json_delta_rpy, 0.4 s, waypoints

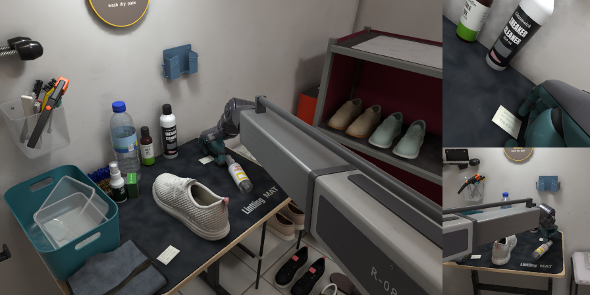R 869 287 705, 1 -1 -100, 79 61 0, 19, tips 16 21 105, 17 74 105, 6 36 87, -9 31 78, -18 33 70. Camera 36 264 1283, 84 -1 -54, 0 -100 2

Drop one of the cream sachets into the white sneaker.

{"arm": {"position": {"x": -0.5, "y": 0.1, "z": -9.0}, "grip": 0.21, "thumb": {"thumb_x": 0.0, "thumb_y": 0.5, "thumb_z": 0.3}, "index": {"index_x": -0.6, "index_y": 0.1, "index_z": 0.2}, "middle": {"middle_x": 0.0, "middle_y": 0.1, "middle_z": 0.1}, "ring": {"ring_x": 0.0, "ring_y": -0.1, "ring_z": -0.6}, "little": {"little_x": 0.4, "little_y": 0.2, "little_z": 0.4}}}
